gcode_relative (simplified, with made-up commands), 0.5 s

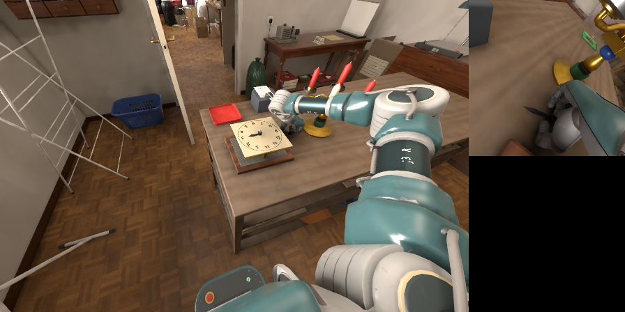R 570 -464 846, 1 0 -100, 9 -100 0, 15, tips 17 26 106, 17 68 108, 6 43 74, -10 41 66, -21 39 59. Base. Head -20 50. Camera 126 -31 1353, 60 -22 -77, -34 -94 0

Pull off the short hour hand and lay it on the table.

G91 G1 X-6.9 Y23.1 Z60.8 A0.1 B0.0 C-19.1 S15.0
